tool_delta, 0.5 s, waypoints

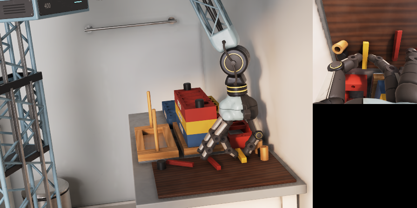R 209 504 1381, 0 100 0, -100 0 -6, 13, tips 0 -19 176, 30 115 165, 0 17 178, -30 117 164. Base. Camera 537, -2 24 97, 100 9 0

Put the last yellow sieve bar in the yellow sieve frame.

R499500459500500500487t500502499i500500500m500496499r500502498 B500500500
